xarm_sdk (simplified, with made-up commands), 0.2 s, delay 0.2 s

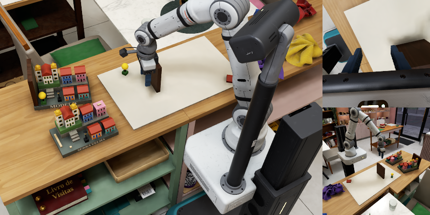R 454 206 188, 0 0 -100, 97 -24 0, 58. Base. Camera -591 812 1437, 54 -36 -76, -50 -86 5
arm.set_servo_cartesian([454.0, 206.4, 188.4, 179.9, -0.1, 76.1])
arm.set_gripper_position(445)
base.move(0.0, 0.0, 0.0)

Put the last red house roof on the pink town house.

arm.set_servo_cartesian([443.0, 105.3, 190.4, 180.3, 0.3, 70.2])
